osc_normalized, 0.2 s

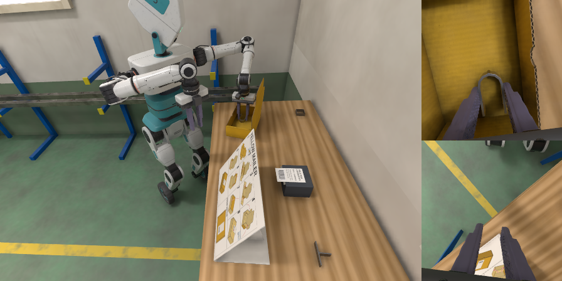R 494 -115 252, 0 0 -100, 3 100 0, 31. L 369 309 23, 0 0 -100, -86 -51 0, 39. Base. Camera 1154 -515 820, -62 44 -65, 63 78 -7

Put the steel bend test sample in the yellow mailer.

[0.000, 0.000, 0.000, 0.000, 0.000, 0.000, 0.52, 0.001, -0.001, -0.014, -0.002, -0.004, 0.000, 0.20, 0.000, 0.000, 0.000]
